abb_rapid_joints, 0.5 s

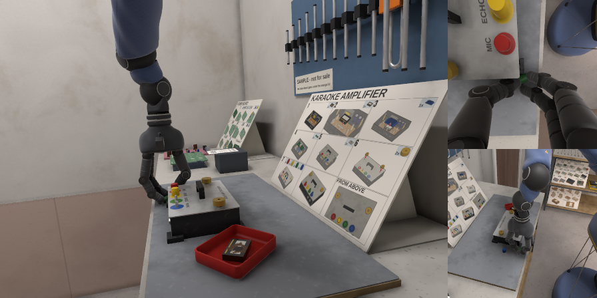R joints 130 10 -118 118 -54 25 37, 594 78 37, 0 0 -100, -93 36 0, 3, tips 0 -14 176, 15 17 179, -15 6 176. Torso joints 450. Base. Camera 419 -614 252, 45 88 -16, 88 -46 -7
MoveAbsJ [129.6,10.4,-118.3,118.2,-54.1,25.0,37.3], vmax, fine, tool0;
g_MoveTo 3.1;
Set_thumb [0.0,-14.0,176.2];
Set_index [15.2,17.2,178.8];
Set_middle [-15.2,5.9,176.1];
Set_torso [449.6];
Set_base [0.0,0.0,0.0];

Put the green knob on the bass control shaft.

MoveAbsJ [129.7,9.0,-118.3,116.7,-53.8,25.7,37.4], vmax, fine, tool0;
g_MoveTo 0.0;
Set_thumb [0.0,-7.7,173.9];
Set_index [15.2,7.9,175.7];
Set_middle [-15.2,5.5,176.0];
Set_base [0.1,0.1,0.0];
